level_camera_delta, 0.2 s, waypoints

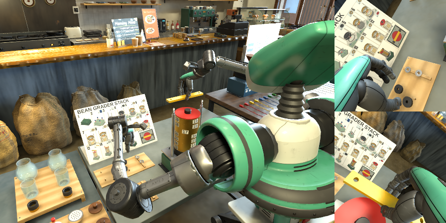R 88 410 969, -9 99 -5, -56 -1 83, 22, tips 15 28 124, 21 65 125, 4 65 125, -12 65 122, -28 62 110. L -174 635 865, -1 100 0, -2 0 -100, 37, tips 15 -21 125, 24 -73 126, 6 -73 125, -10 -40 66, -21 -39 59. Base. Camera 790, 1 45 89, 100 -1 0

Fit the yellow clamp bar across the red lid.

R500487466499501500485t501527490i499484495m501491497r500496499l500500500 L500500500500500500499t500500500i500500500m500500501r500500500l500500499 B500500500
